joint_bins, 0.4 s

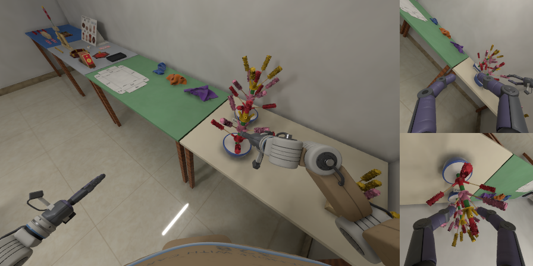R joints 14 25 -19 125 -48 -83 14, 456 -250 296, 74 -6 -67, 33 90 29, 41, tips 0 -29 146, 0 28 146. L joints -33 25 23 110 -40 16 157, 347 313 273, 83 -53 -16, -28 -65 71, 41, tips 0 29 146, 0 -29 147. Torso joints 637. Base. Head -6 49. Camera 91 -7 764, 66 -7 -75, -10 -99 0

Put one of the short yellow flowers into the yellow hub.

113 162 118 141 165 149 180 83 128 128 128 128 128 128 128 128 128 128 128 128 128 83 128 128 128 128 128 128 128 128 128 128 128 128
